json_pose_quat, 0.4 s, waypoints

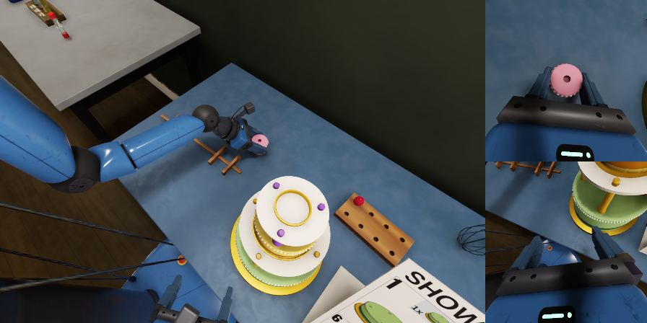R 227 -90 154, 42 57 -71, 81 -59 0, 94. L 534 252 35, 69 -17 -70, -24 -97 0, 54. Base. Camera 302 -142 669, 20 47 -86, 91 -42 -2
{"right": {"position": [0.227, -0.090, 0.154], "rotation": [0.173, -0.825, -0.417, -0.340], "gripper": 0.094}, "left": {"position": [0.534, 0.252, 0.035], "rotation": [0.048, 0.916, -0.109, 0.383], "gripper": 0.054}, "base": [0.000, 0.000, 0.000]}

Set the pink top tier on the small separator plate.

{"left": {"position": [0.533, 0.251, 0.044], "rotation": [0.048, 0.917, -0.108, 0.382], "gripper": 0.044}}
